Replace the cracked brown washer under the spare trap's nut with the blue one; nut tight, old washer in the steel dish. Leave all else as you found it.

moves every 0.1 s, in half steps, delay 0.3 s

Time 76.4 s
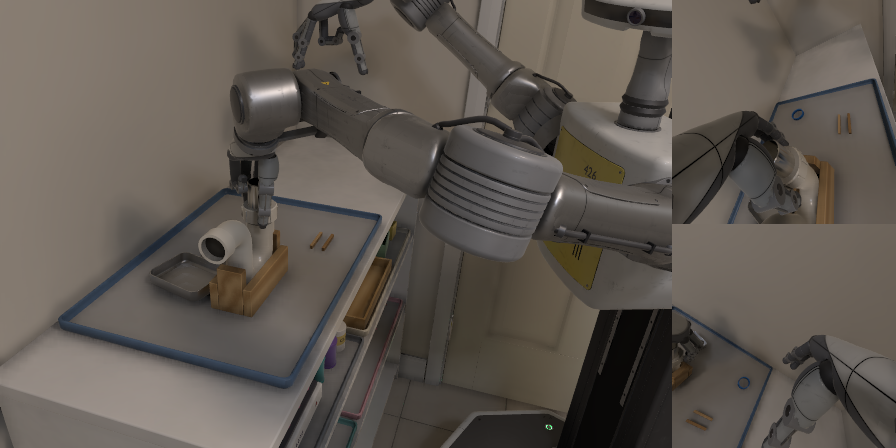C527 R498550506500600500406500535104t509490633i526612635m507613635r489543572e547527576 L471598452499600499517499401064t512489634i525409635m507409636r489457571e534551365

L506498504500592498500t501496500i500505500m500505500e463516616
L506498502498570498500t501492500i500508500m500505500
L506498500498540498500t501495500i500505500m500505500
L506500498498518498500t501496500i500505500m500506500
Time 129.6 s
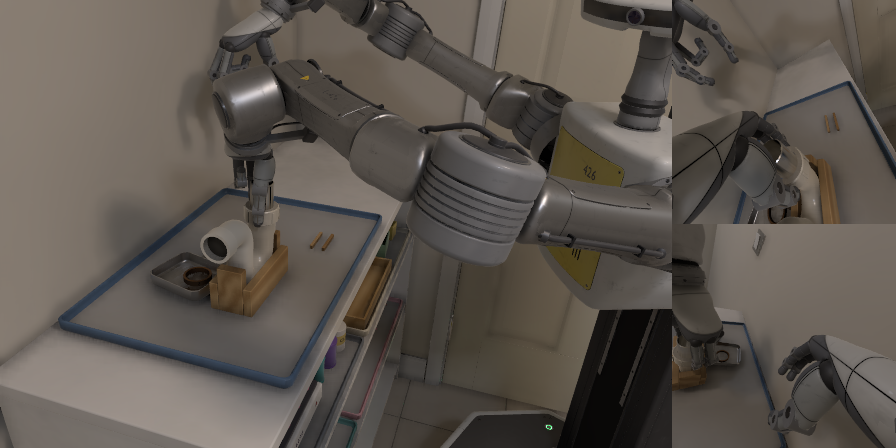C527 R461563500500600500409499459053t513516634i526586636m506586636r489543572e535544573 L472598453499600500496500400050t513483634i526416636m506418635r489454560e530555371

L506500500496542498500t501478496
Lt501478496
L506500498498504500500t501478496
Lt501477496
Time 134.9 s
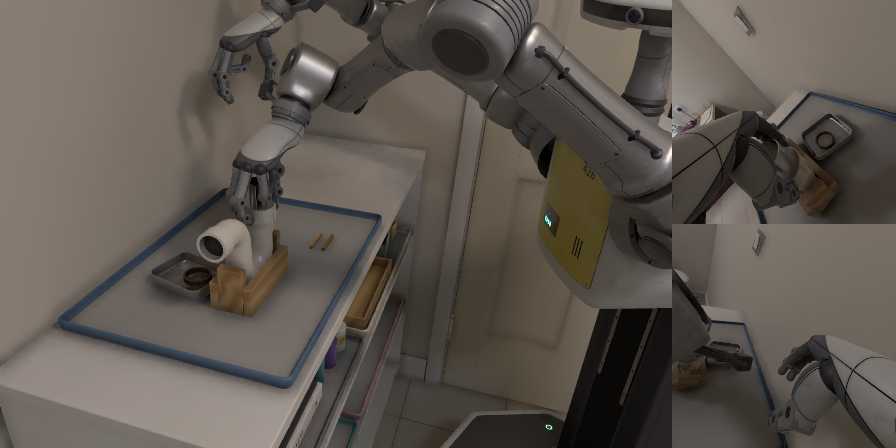C527 R461563500500600499409499459053t513516634i526586636m506586636r489543572e535543573 L471598453501600499569500572050t513482634i526416635m506416635r489455562e542516402

L502498498502604502500t502468492
L504498498502602500500t502468492
L502498498502600500500t502468492e503540426
L500498498502598500500t502468492
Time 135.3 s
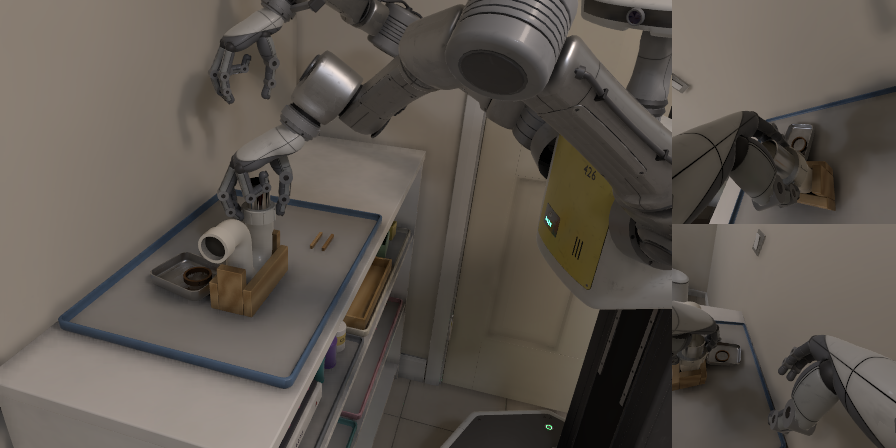C527 R461563500500600500409499459053t513516634i526586636m506586636r489543572e535543573 L472599453500600499600500508050t513482634i526416635m506416635r489453560e544519381

L500496500504584500500t501468492
L500496500504568500500t501468492
L502496500502548500500t501468492
L502498500502534500500t501468492
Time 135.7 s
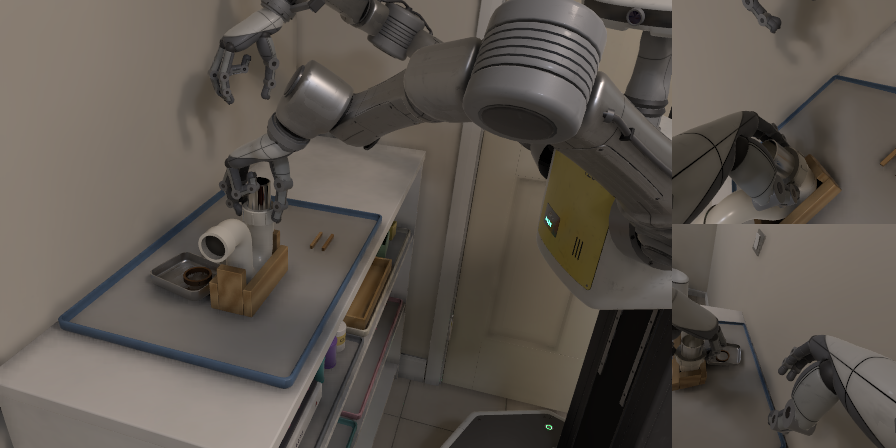C527 R461563500500600500409499459053t513516634i526586636m506586636r489543572e535544573 L472599453500600499582499442050t513482634i526416635m506416635r489453560e544526369

L502498500502526500500t501468492
L502496500502524500500t501468492e486526499
L502498500500524500500t501468492
L502498502500524500500t501468492
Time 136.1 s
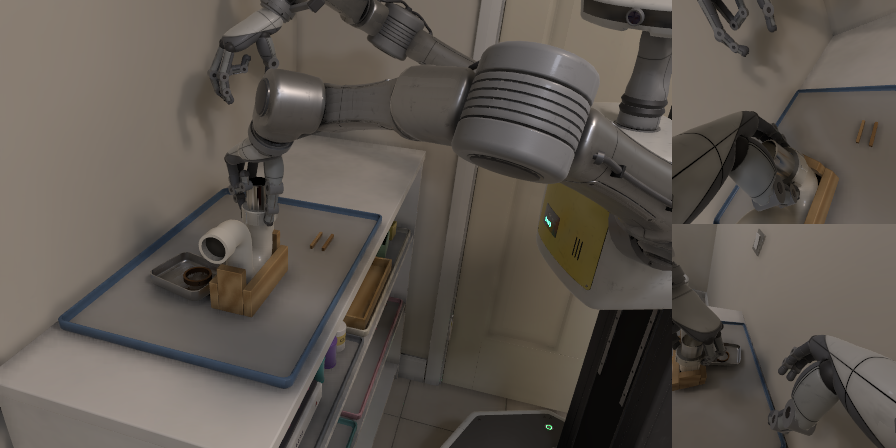C527 R461563500500600500409499459053t513516634i526586636m506586636r489543572e535544573 L471599453500600500559500419050t513482634i526416635m506416635r489453560e542533366

L502498502500524500500t501468492
L504498500500524500500t501468492
L502498500500526500500t501468492
L502498500502526500500t501468492
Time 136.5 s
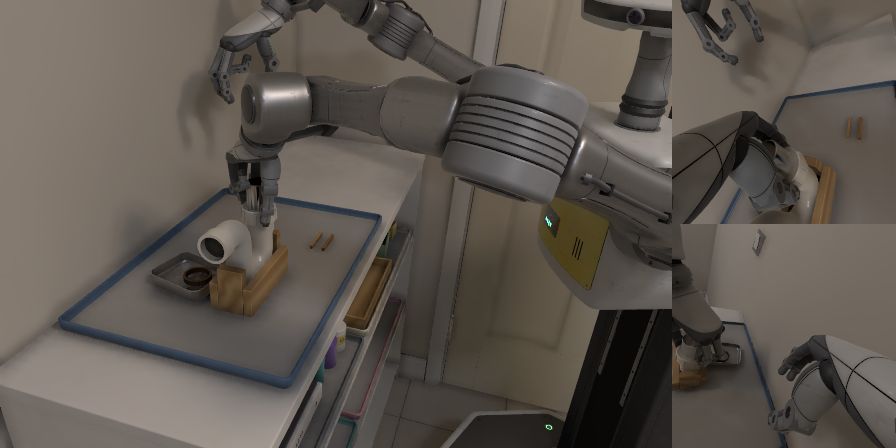C527 R461563500500600500409499459053t513516634i526586636m506586636r489543572e535544573 L471599453500600500545500411050t513482634i525416635m506416635r489453560e540537365

L502498500502526500500t501468492
L502498500500526500500t501468492
L502498502500526500500t500468492m501516496
L502498502500526500500t500468492
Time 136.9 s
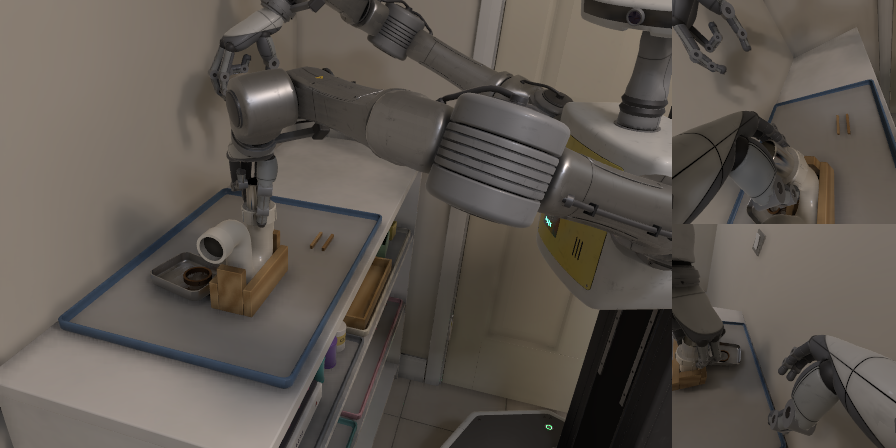C527 R461563500500600500409499459053t513516634i526586636m506586636r489543572e535544573 L471599453500600500529500404050t513482634i525416635m506416635r489453560e537543365

L502498500500528500500t500468492e483522519
L504498500500528500500t500468492
L504498502500528500500t500468492
L504498502500528500500t500468492m501514496
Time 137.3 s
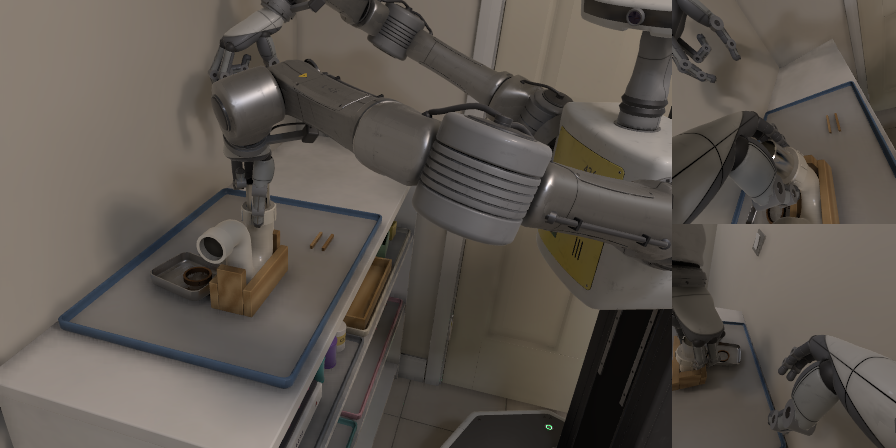C527 R461563500500600500409499459053t513516634i526586636m506586636r489543572e535544573 L471599453500600500514500401050t513482634i525416635m505416636r489453560e535547367

L506498502500528500500t500468492m501513496
L506498502500528500500t500468491m501512496
L506498502500528500500t499468492
L506498500500528500500t499469492i499518497m501510497
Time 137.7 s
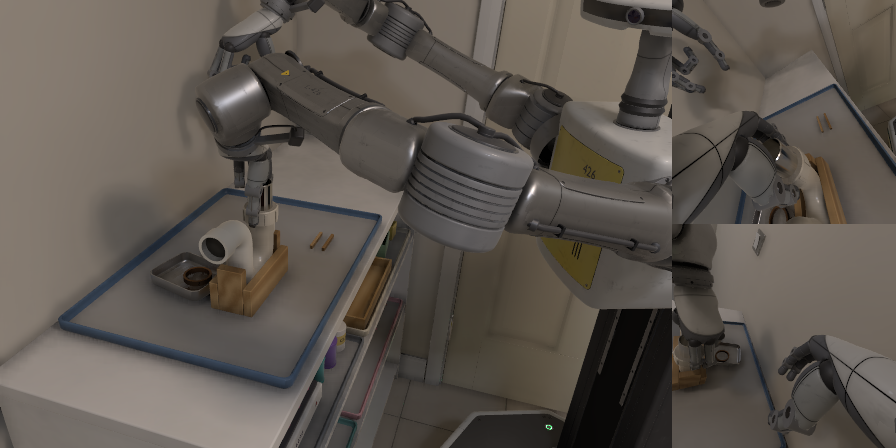C527 R461563500500600500409500459053t513516634i526586636m506586636r489543572e535543573 L471599453500600500496500400048t513482634i525416635m506419635r489453560e532550370

L504498500500526500500t499470492m501508498
L506498500498526498500t498471493e487506537
L506498498498526498500t498472493m501506498
L508500498498526500500t498474494m500505499
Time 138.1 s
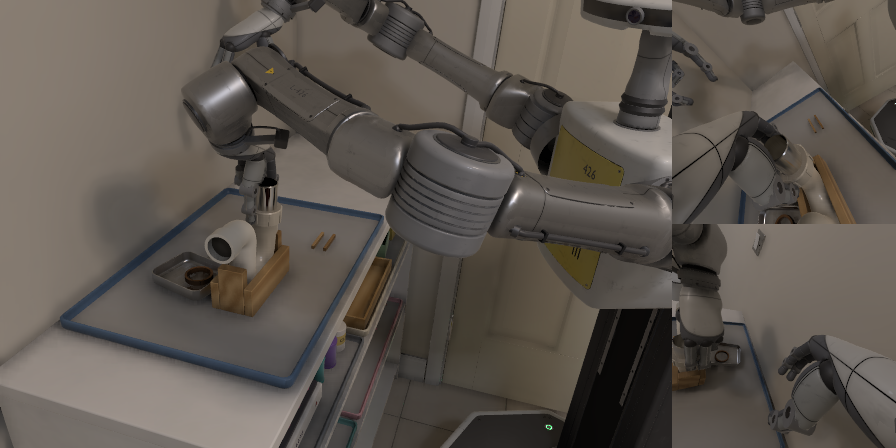C527 R461563500500600500409499459053t513516634i526586636m506586636r489543572e535543573 L471598453500600501478501403045t514480634i525416635m506422634r489453560e529553375

L506500496500524500500t497479495i498517497m500501500
L506500496498526500500t496482495i498513498m501500500
L504500496498526500500t495485496i499512498m501498500
L504500498498524500500t495488497i500511499
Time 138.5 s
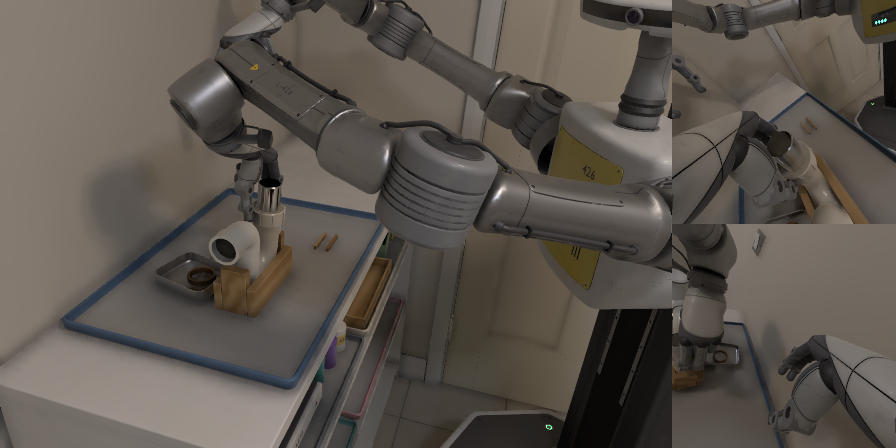C527 R461563500500600500409499459053t513516634i526586636m506586636r489543572e535543573 L471598454500600501461500408040t514476634i526416635m507425634r489453560e528554380

L506500496498524498500t495488497i500515497
L506500494498526500500t495489497i500514498m499503499
L504500494498526500500t495485496i500517497m499508498
L504500496500524500500t495486497m499507499
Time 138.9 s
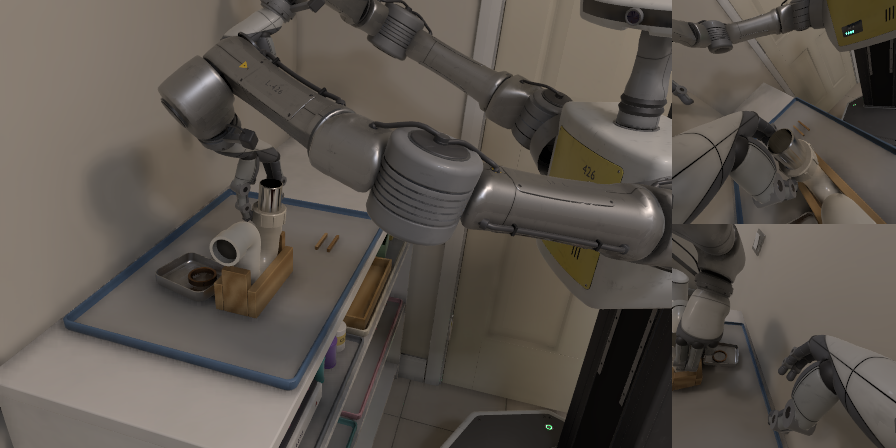C527 R461563500500600500409499459053t513516634i526586636m506586636r489543572e535543573 L471598454500600501446500416038t515474633i524416635m508423634r489453560e526556386

L504500496498524500500t495488497i500514498
L504500494498524500500t495490498
L504498494498524500500t494497500i500507500m500499501
L504498496500524500500t495502501i500504500m500498502
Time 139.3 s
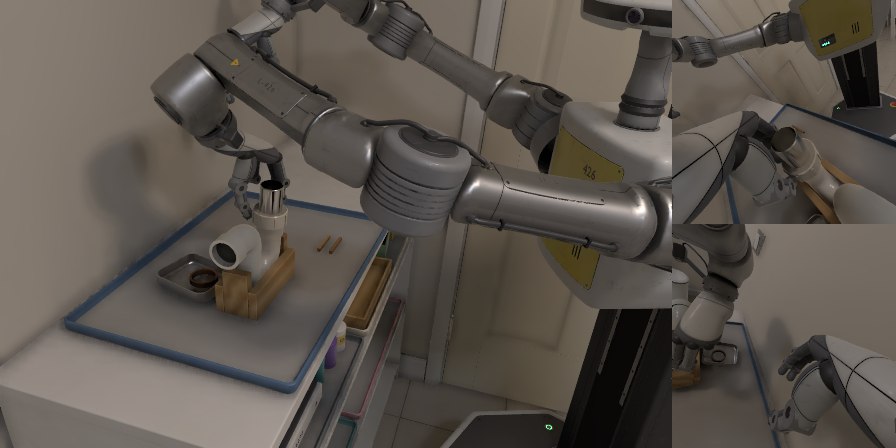C527 R461563500500600499409499459053t513516634i526586636m506586636r489543572e535543573 L471598454500600501432501427027t516469632i525422635m507430632r489453560e524557393

L504500494498516500500t495504501m500497502e498494538
L502500494t499504501i500502500m500497501r500501501
Lt499507501i501498500m500494501r500502507
Lt499507501i501498500
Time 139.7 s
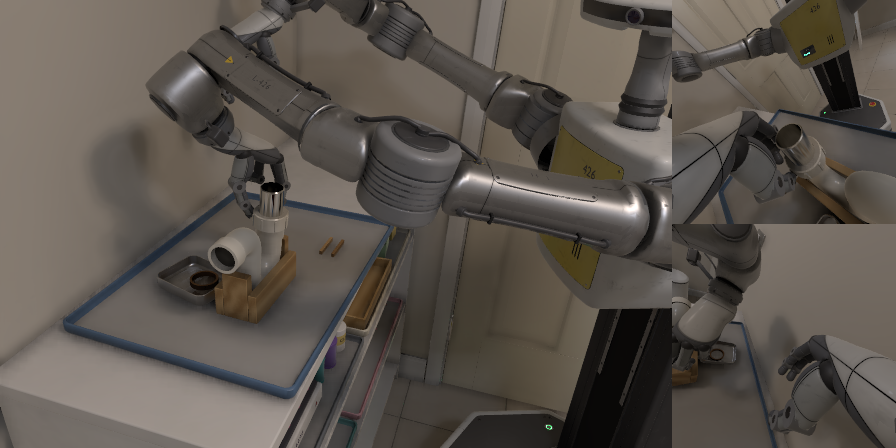C527 R461563500500600500409499459053t513516634i526586636m506586636r489543572e535543573 L472598454501600501421501439024t516467633i525425635m507429634r489453560e524557399

Li501498500r500501506
Lm500498500r500501505
L504498498500500500500m500499500r500501504
Lt499503500i500497500m500496500
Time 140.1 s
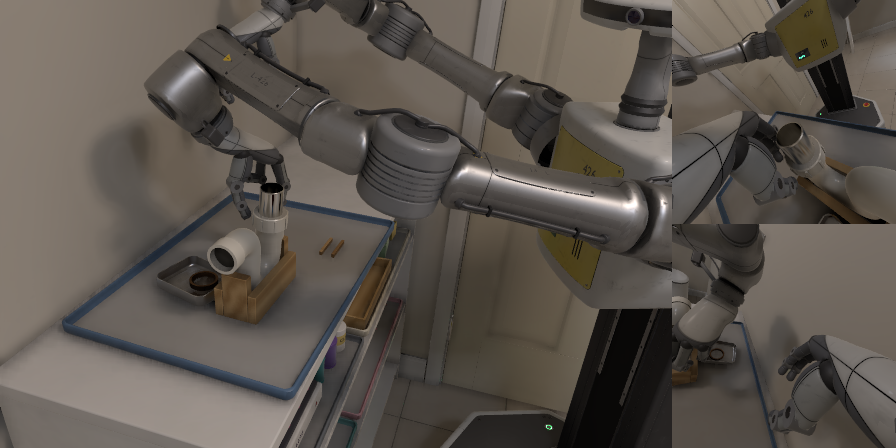C527 R461563500500600500409499459053t513516634i526586636m506586636r489543572e535544573 L471598453501600500420500440036t514475634i525422635m507423635r489455567e524556400

Lt499506500i500493500m500493500
Lt498509500i500489500m500490500
Lt498511500i500489500m500489500
Lt498509500m500491500
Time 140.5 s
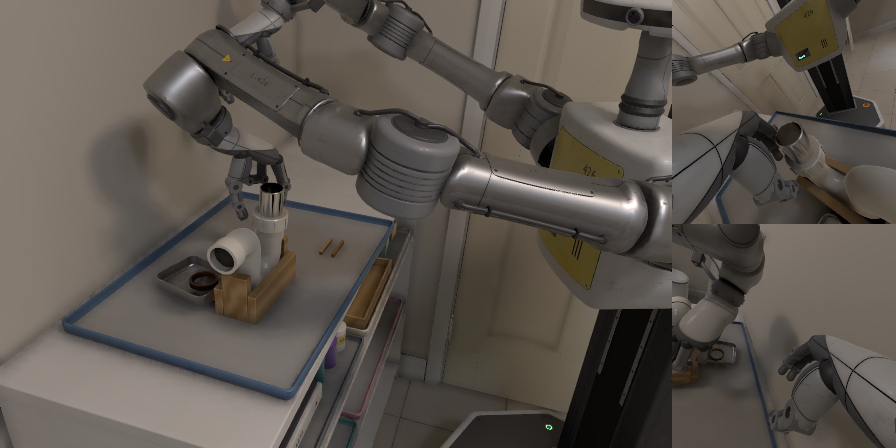C527 R461563500500600500409499459053t513516634i526586636m506586636r489543572e535544573 L471598453501600500420501440041t514478634i526419636m507421635r489457571e524556400

Lm500495500
hold
hold
hold
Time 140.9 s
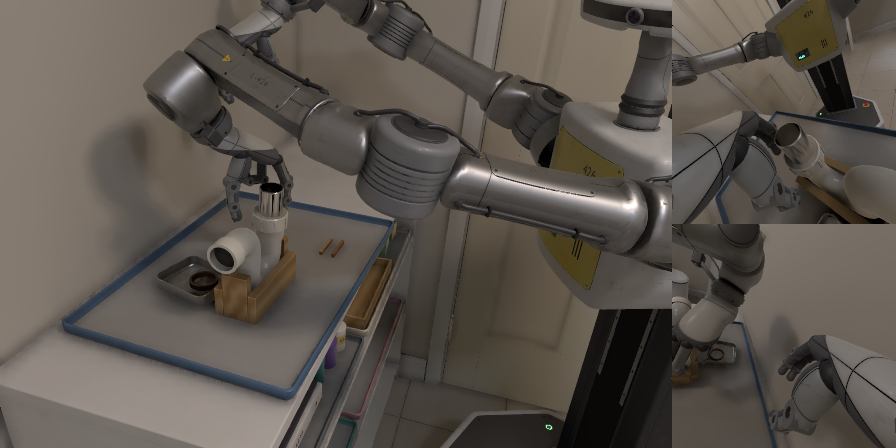C527 R461563500500600500409499459053t513516634i526586636m506586636r489543572e535544573 L471598453501600500420501440065t512489634i526408636m507408635r489456571e524556400

hold
hold
L506498498
L508498500
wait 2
L504500496
L513500485i500501500m500501500
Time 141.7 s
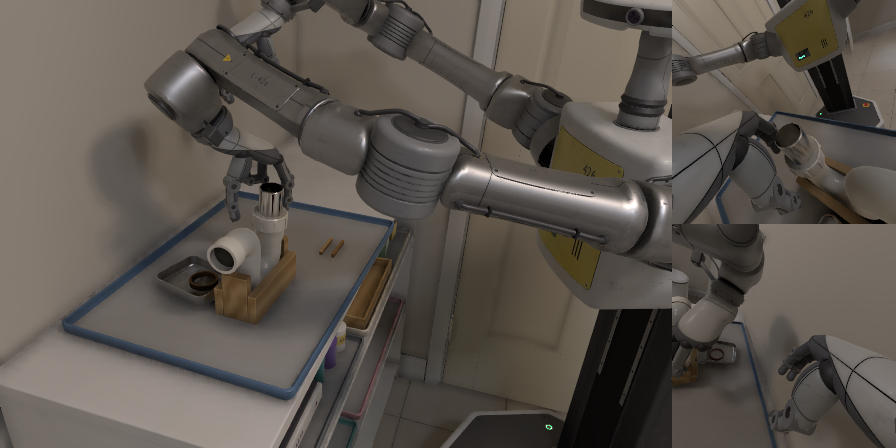C527 R461563500500600500409499459053t513516634i526586636m506586636r489543572e535544573 L472598454501600500420500440067t512490634i526407636m507408635r489456571e524556400

L523498473
L529498467t500499500
L527498469502498500500
L519498481502490500500
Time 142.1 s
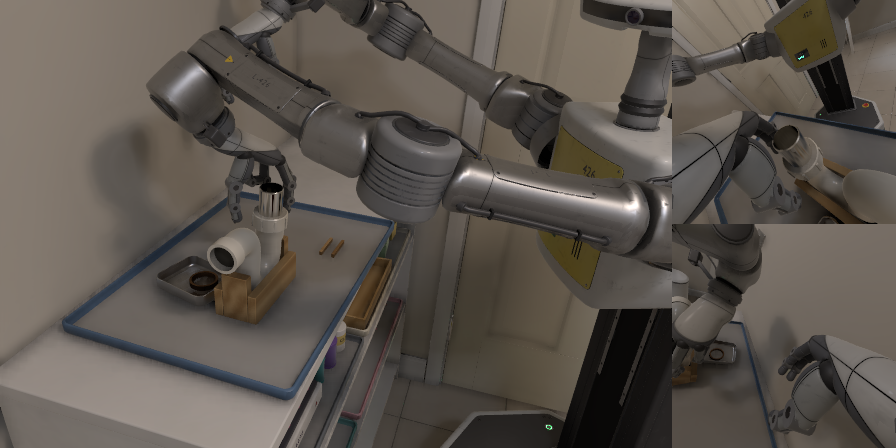C527 R461563500500600499409499459053t513516634i526586636m506586636r489543572e535544573 L473598451500600500420500440066t512491634i526408636m507408635r489456571e524556395

L510496494500474500500
L504498498500446500500e516490445
L502498498500418500500
L502498494502404500500e538476406
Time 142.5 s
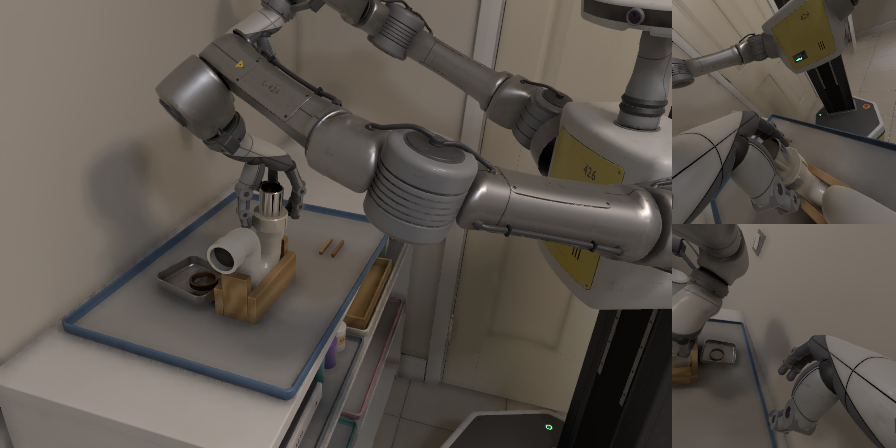C527 R461563500500600500409499459053t513516634i526586636m506586636r489543572e535544573 L477598447500600500425500433065t512490634i526408636m507408635r489456571e526557385

L504496496502402500500
L502496496502402502500e551454424
L502498500502400502500
L502498500502400502500e555424464
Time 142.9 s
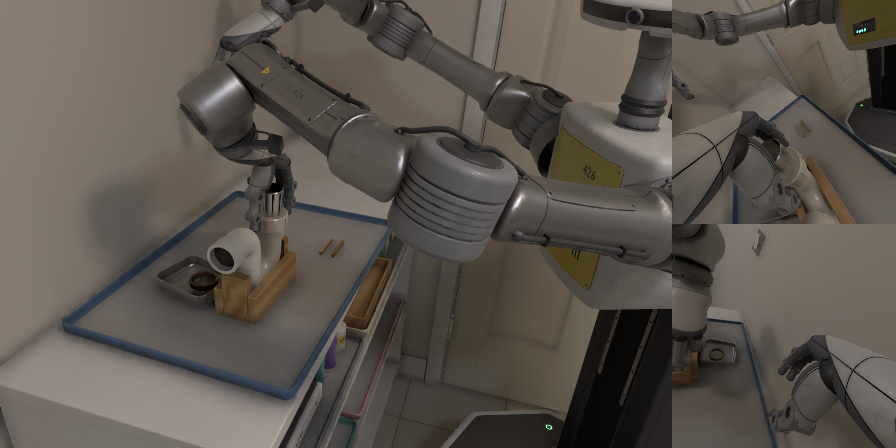C527 R461563500500600500409500459053t513516634i526586636m506586636r489543572e535544573 L477598447501600499477499403065t512490634i526408636m507408635r489456571e533551367

L504498500502404502500
L504496500502418502500
L506496500502436502500e529434517
L504498500502464502500
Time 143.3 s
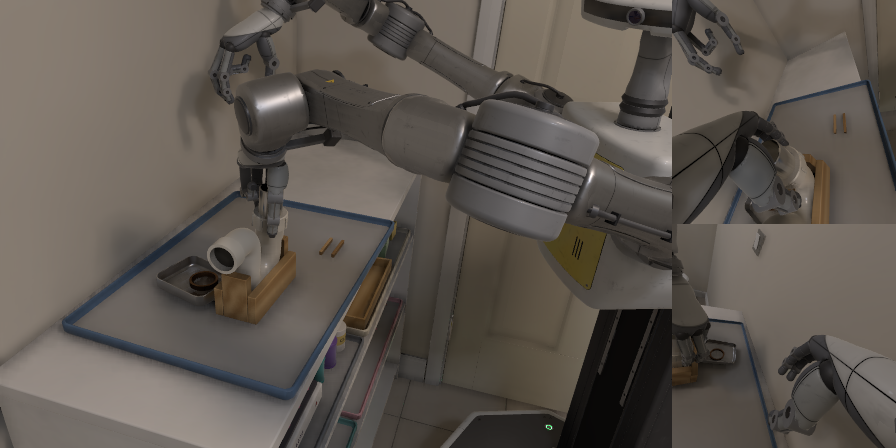C527 R461563500500600500409500459053t513516634i526586636m506586636r489543572e535544573 L476599447501600499545499411065t512490634i526408636m507408635r489456571e544536359

L502498500
L500500498500498502500
hold
hold
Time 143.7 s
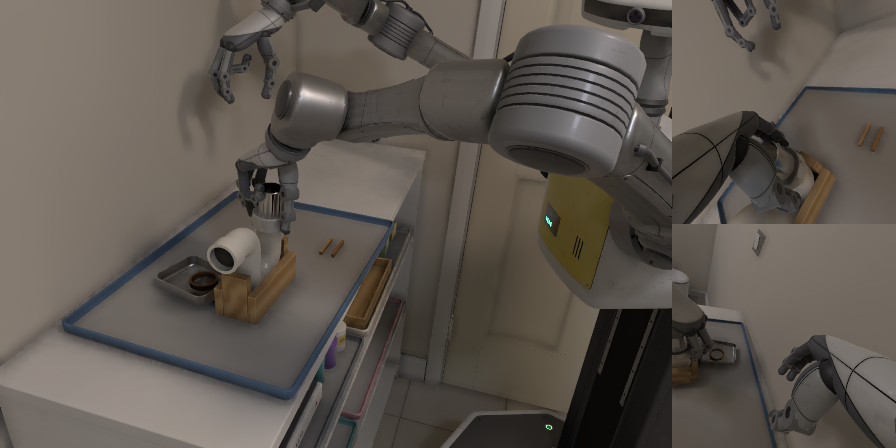C527 R461563500500600500409499459053t513516634i526586636m506586636r489543572e535544573 L477598447501600501569500428065t512490634i526408636m507408635r489456571e549527361

L504496500
hold
hold
L500498500
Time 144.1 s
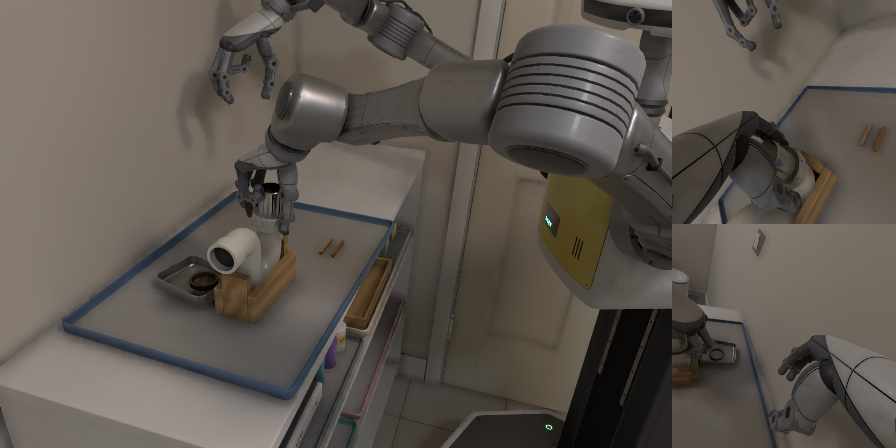C527 R461563500500600500409500459053t513516634i526586636m506586636r489543572e535544573 L477598447500600501569501428065t512490634i526408636m507408635r489456571e549527361

hold
L502498500
hold
hold
L504498500502500508500
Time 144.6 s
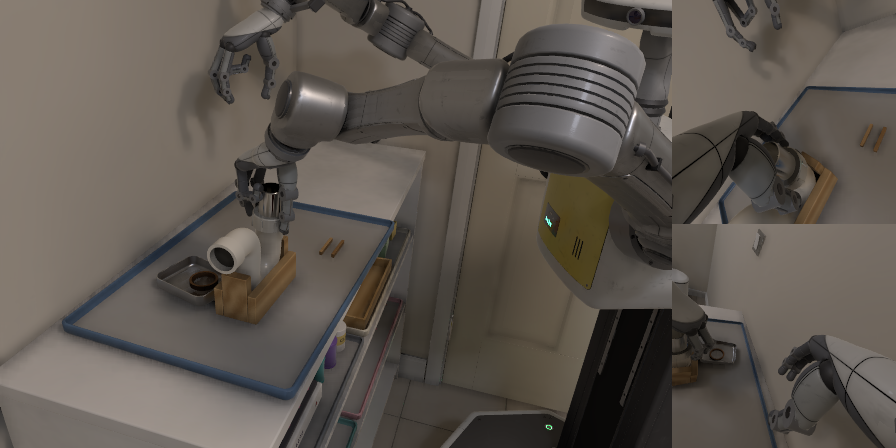C527 R461563500500600500409500459053t513516634i526586636m506586636r489543572e535544573 L477598447500600501569501428065t512490634i526408636m507408635r489456571e549527361

L508498500505500516500i500502500m500502500
L508500500505500514500t501496500i500505500m500505500
L506500500t501493500i500508500m500509500
Lt502490500i500510500m500510500
Lt502490500i500506500m500500499
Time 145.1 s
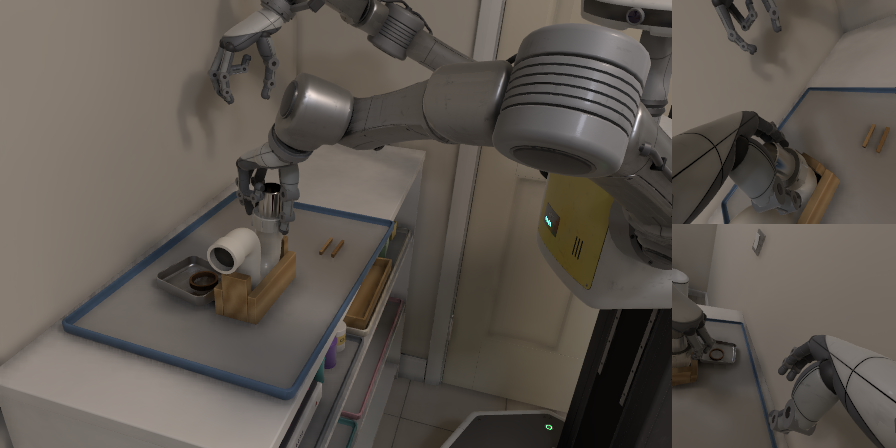C527 R461563500500600500409500459053t513516634i526586636m506586636r489543572e535544573 L477598447493600502569506428064t512490634i526409636m507409635r489456571e550527359

Lt500494499i499502500m500502499
Lt501482497i499507499m500508498r500500497
Lt502472493i498514497m499516496
Lt502472493i499515497r500500497
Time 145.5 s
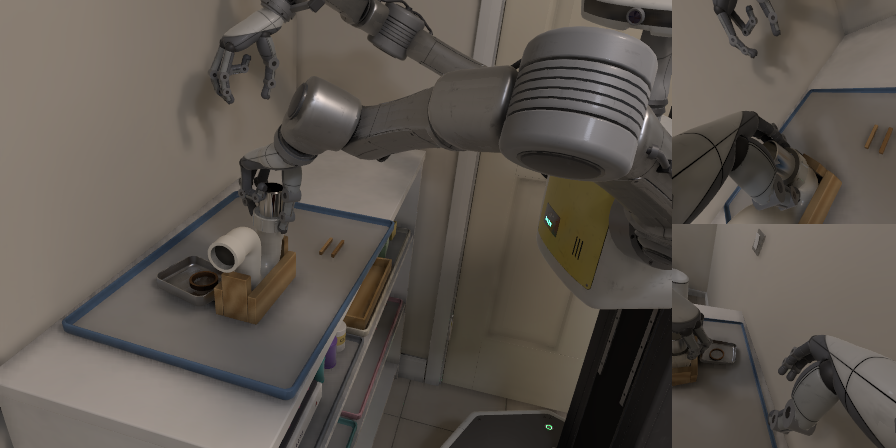C527 R461563500500600500409500459053t513516634i526586636m506586636r489543572e535544573 L477598448492600503569508428053t513484635i526415636m507414635r489456571e550527359

L500498500500500498500t502469493i498519497m499518496r500500497
L498498500498500496500t502469493r500500497
L496498502498500492500t502469492i498518497r500500497
L494498502498500492500t502468492r500499497e487496523
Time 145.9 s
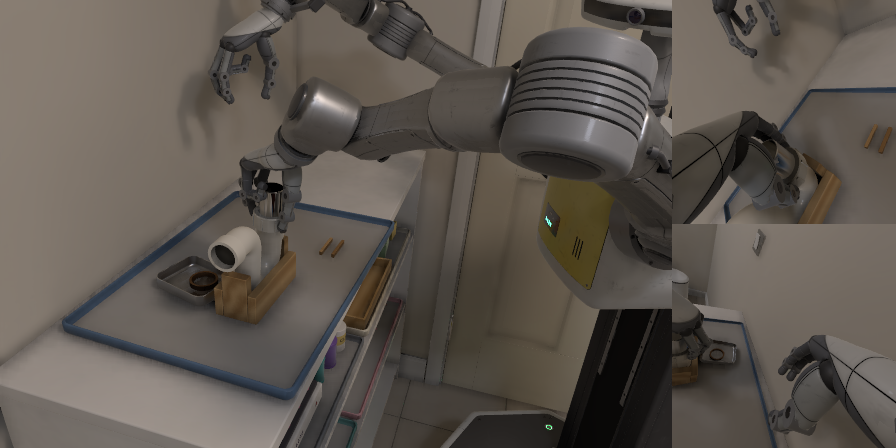C527 R461563500500600500409500459053t513516634i526586636m506586636r489543572e535544573 L477598447492600503569508428050t513482634i526415635m506416635r489456568e550527359

L492498502498500492500t502468492r500499497
L494498502498498494500t502468492r500499497
L498498502498498496500t502468492r500499497
L502498500t502468492
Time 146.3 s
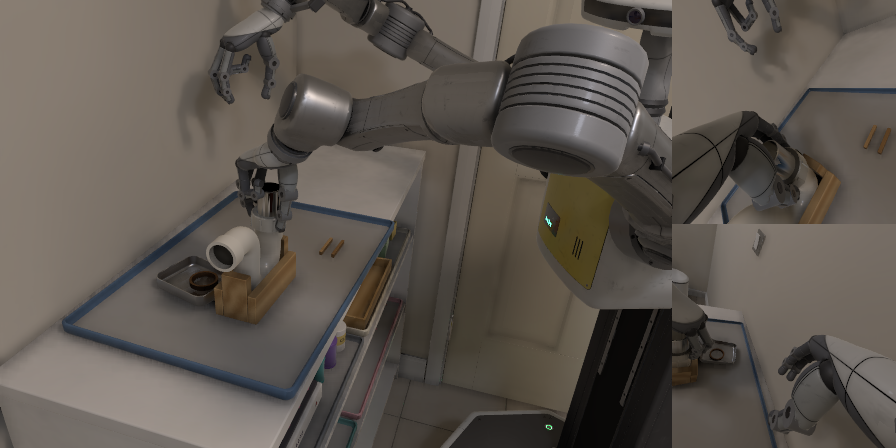C527 R461563500500600500409500459053t513516634i526586636m506586636r489543572e535543573 L476598448497600502569503428050t513483634i526416636m506417635r489456564e548526362

Lt502468492r500499499
L502498498500500500500t502468492r500499499
Lt502468492
Lt502468492
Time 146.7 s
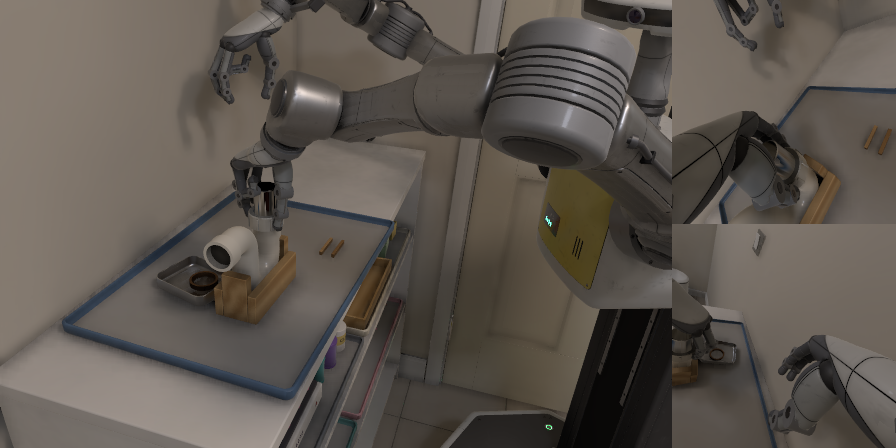C527 R461563500500600500409500459053t513516634i526586636m506586636r489543572e535543573 L475598448500600500569500428050t513483634i526416636m506417635r489455561e548526363

L504498500500502500500t501468492
L504498500500508500500t501468492
L502498500500516500500t501468492
L502498498500520500500t501468492
L502498498500522500500t501468492
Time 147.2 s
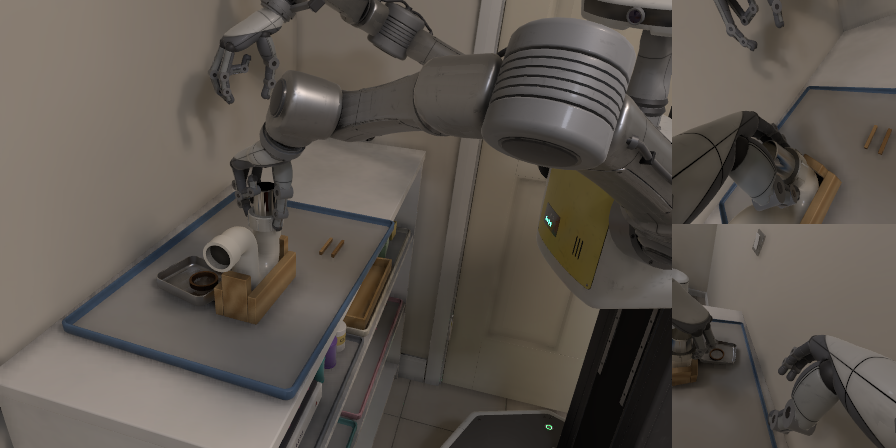C527 R461563500500600500409500459053t513516634i526586636m506586636r489543572e535543573 L475598448500600500569500427050t513483634i526416636m506417635r489454560e547527363

L502498500500524500500t501468492
L502498500500522500500t501468492m501515496
L504498500500516500500t501468492
Lt500468492
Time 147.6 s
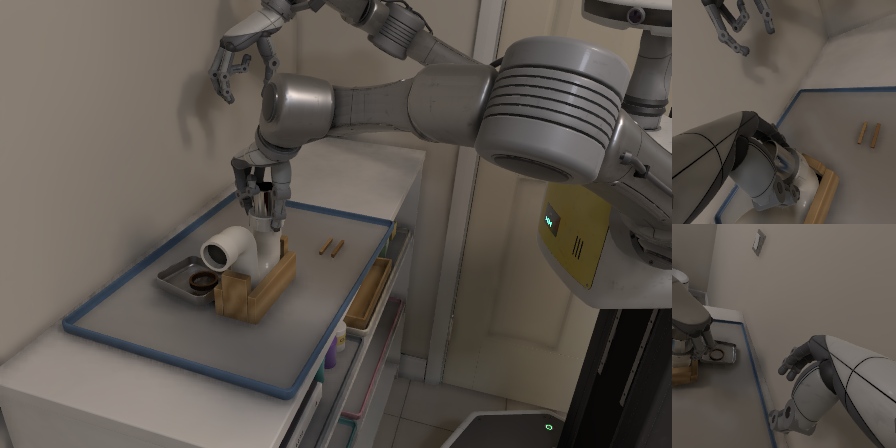C527 R461563500500600500409499459053t513516634i526586636m506586636r489543572e535543573 L475598448500600500559500419050t513483634i525416635m505418635r489454560e546531361

L504498500500498500500t500468492
L502498500500498500500t500468492
Lt500468492
Lt500468492
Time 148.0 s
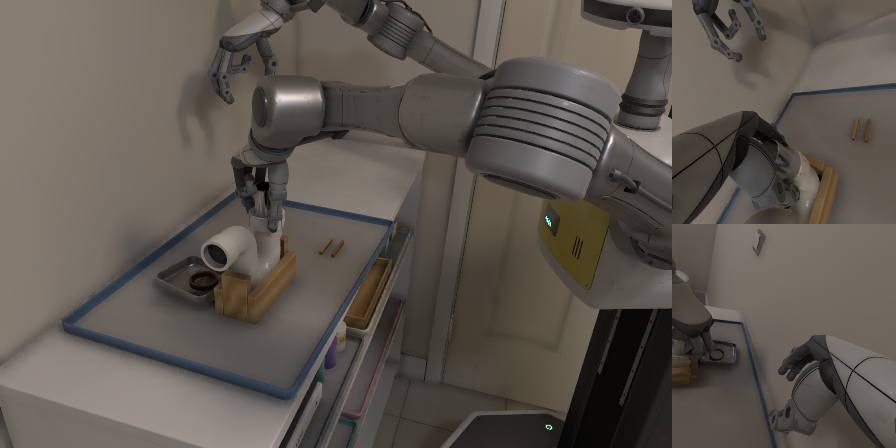C527 R461563500500600500409500459053t513516634i526586636m506586636r489543572e535543573 L475598448500600500553500415050t513483634i524415635m505418635r489454560e545532361

L504498500t499468492
Lt499476495i500514498m501511497
Lt499492499i500505499m500504499
Lt500501500i500499500m500499500
hold
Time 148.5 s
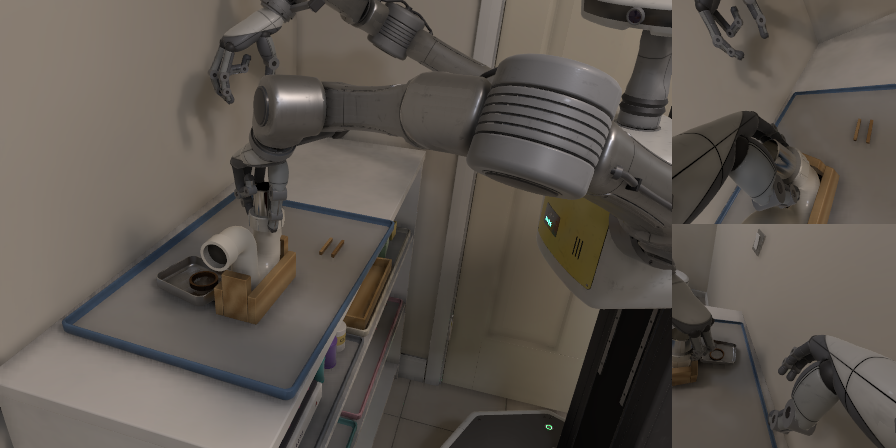C527 R461563500500600500409500459053t513516634i526586636m506586636r489543572e535543573 L475598448500600500555500416050t513483634i525416635m506418635r489454560e545532361

Li500499500m500499500
Lt500500499i500499500m500499500
Lt500502500i500497500m500497500
Lt499506500i500493500m500493500r500501503
Lt499507500m501493500r500501506
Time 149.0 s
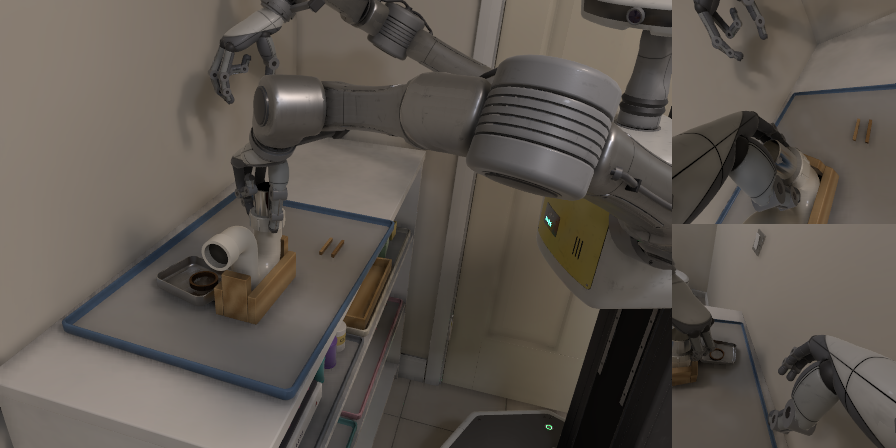C527 R461563500500600500409500459053t513516634i526586636m506586636r489543572e535543573 L475598448500600500554500416054t513485634i525413635m506416635r489454560e545532361

Lt499504500i501496500r500501507
L502494500t500501500i501500500r500501506
L502472500t500499500i501502500r500501505
L502444500r500501504
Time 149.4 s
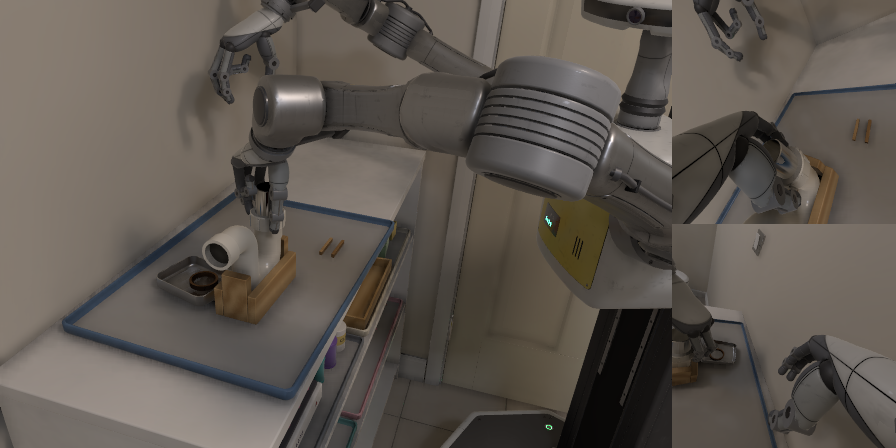C527 R461563500500600500409500459053t513516634i526586636m506586636r489543572e535543573 L475598448500600500553500415066t512491634i525407636m506409635r489455564e545532361

L504422498t500499500i500501500
L506414496500498500500e512472510
L515420485500490500500
L527432473500482500500
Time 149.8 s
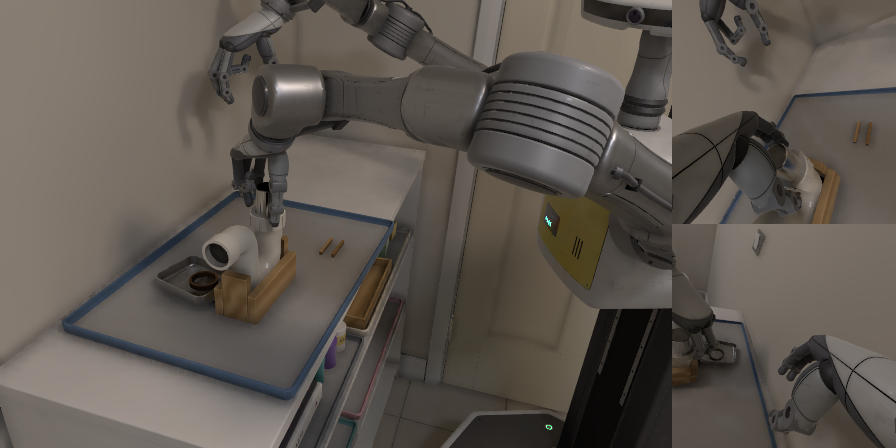C527 R461563500500600500409500459053t513516634i526586636m506586636r489543572e535543573 L475591448500600500553500415066t512491634i526408636m507409635r489456570e546530361

L540444458500472500500
L548452450500466500500
L552456448500464500500
L552456446498464500500e567462469
